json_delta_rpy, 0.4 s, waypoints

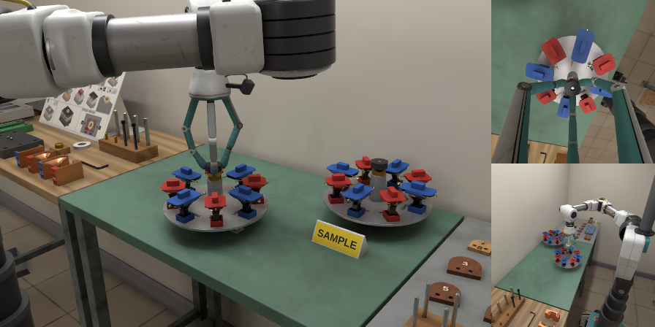R 436 -152 134, -1 0 -100, -99 14 1, 29, tips 0 -21 199, 18 9 199, -20 10 199. Base. Camera -134 -880 496, 63 69 -36, 73 -68 -3

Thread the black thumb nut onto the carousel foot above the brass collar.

{"arm": {"position": {"x": -1.2, "y": 0.6, "z": -2.1}, "rotation": {"roll": -0.2, "pitch": 0.0, "yaw": -63.0}, "grip": 0.08, "thumb": {"thumb_x": 0.0, "thumb_y": 14.5, "thumb_z": -4.0}, "index": {"index_x": -14.6, "index_y": -11.2, "index_z": -5.2}, "middle": {"middle_x": 14.9, "middle_y": -11.2, "middle_z": -5.2}}, "base": {"forward": 0.0, "left": 0.1, "turn_left": 0.0}}
